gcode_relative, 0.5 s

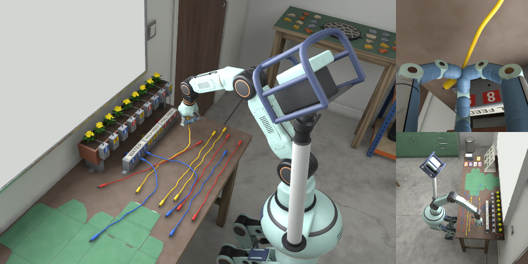R 538 -192 59, 8 -13 -99, 84 54 0, 0, tips 0 -10 134, 7 4 133, -3 4 133. Base. Camera -55 1090 1228, 29 -70 -65, -89 -44 8

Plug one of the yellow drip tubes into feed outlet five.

G91 G1 X-2.6 Y61.6 Z-0.3 A-0.6 B-0.6 C31.0 S32.4
M100 (thumb) 0.0 7.2 -10.1
M100 (index) -7.1 -4.6 -16.1
M100 (middle) 7.5 -4.0 -16.1
